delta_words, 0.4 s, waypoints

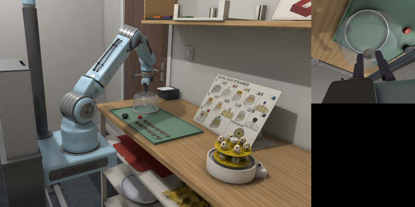R -41 382 1492, 0 100 0, -12 0 -99, 27. Base. Camera 514, 1 30 96, 100 -4 0

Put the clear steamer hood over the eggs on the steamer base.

R right 14 up 54 near 25 tipaway 0 close 10 B500500500
